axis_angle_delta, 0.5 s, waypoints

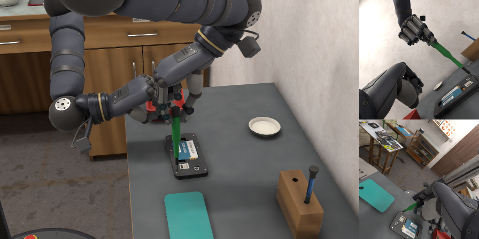R 451 -161 1022, -5 -2 -100, -95 -31 5, 2, tips 16 35 124, 16 59 126, 6 45 62, -10 43 56, -21 39 53. L 441 -47 962, 83 27 -49, -51 1 -86, 0, tips 21 -44 81, 17 -48 124, 6 -44 74, -10 -40 66, -23 -38 60. Base. Camera 509 -868 1489, -6 83 -56, 100 7 -1

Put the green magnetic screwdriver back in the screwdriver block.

right position: 0.0 0.0 0.2; gripper: 0.0; thumb: 0.3 2.2 -0.9; index: 0.4 -2.2 -0.9; middle: 0.0 0.0 0.0; ring: 0.0 -0.1 -0.1; little: 0.1 0.0 0.0
left position: 0.0 0.0 -0.1; thumb: 0.1 -0.1 0.0; index: 0.0 0.0 0.1; middle: 0.0 0.0 0.1; ring: 0.0 0.0 0.0; little: 0.0 0.0 0.0
base: 0.1 0.0 0.0
